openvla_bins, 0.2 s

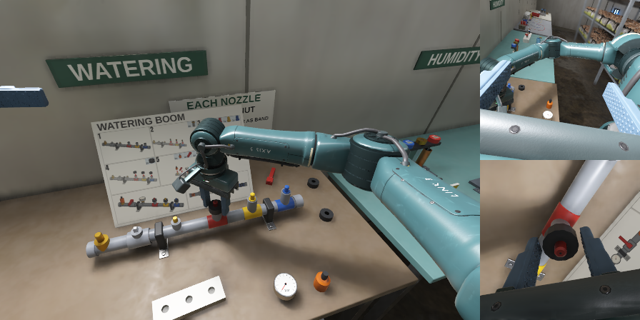R -62 118 583, 0 79 61, -87 -30 39, 47. L -228 -37 215, 98 -7 20, 20 59 -78, 110. Base. Camera 549, 0 -80 -60

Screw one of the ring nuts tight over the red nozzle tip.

128 128 128 128 68 83 109 128 128 128 128 128 128 255 128 128 128
